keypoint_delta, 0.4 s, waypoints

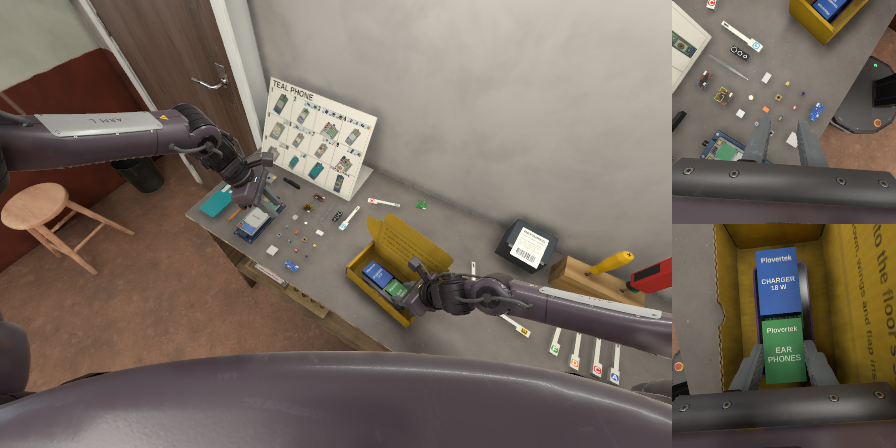R 184 743 244, -33 89 31, 70 1 71, 44. L -164 583 423, 42 91 -4, -9 0 -100, 29. Base. Head 0 57. Camera 1580, 0 84 54, 100 0 0

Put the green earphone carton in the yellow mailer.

R500508500503500503496500496 L500500500 B500500500 E501500
